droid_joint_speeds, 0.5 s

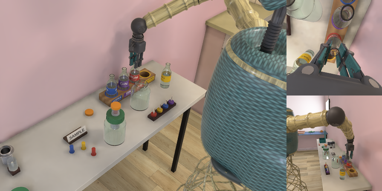R joints 108 52 51 106 94 63 -29, 717 -315 166, 1 0 -100, 98 -20 1, 24. Torso joints 800. Base. Camera -40 1032 1197, 35 -69 -63, -85 -51 8

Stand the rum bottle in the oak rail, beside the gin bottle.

[0.00, 0.00, 0.00, 0.00, 0.00, -0.01, 0.00, 0.52, -0.001, 0.000, 0.000, 0.000]
